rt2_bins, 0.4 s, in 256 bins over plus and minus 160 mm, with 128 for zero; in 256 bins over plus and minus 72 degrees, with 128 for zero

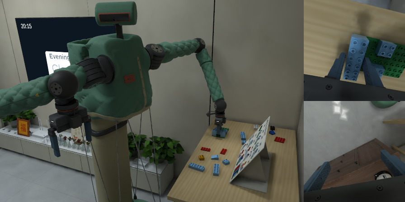R 441 -594 537, 0 0 -100, 0 100 0, 110. L 352 644 43, 0 1 -100, -24 97 1, 39. Base. Camera 1145 -990 970, -62 70 -35, 76 65 -4

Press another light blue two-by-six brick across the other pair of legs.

0 128 129 129 128 128 128 0 128 129 131 128 128 128 157 128 128 128
